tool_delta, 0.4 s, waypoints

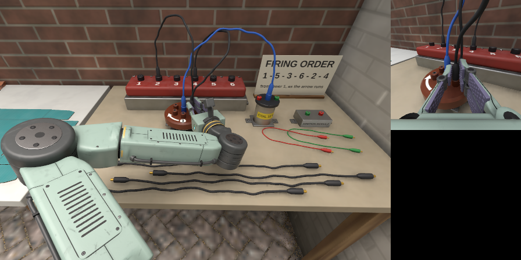R -7 353 545, -36 8 93, 93 0 36, 15. Base. Camera 1307, 0 65 76, 100 0 0

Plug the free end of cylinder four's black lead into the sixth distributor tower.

R503500500500501500515 B500500500
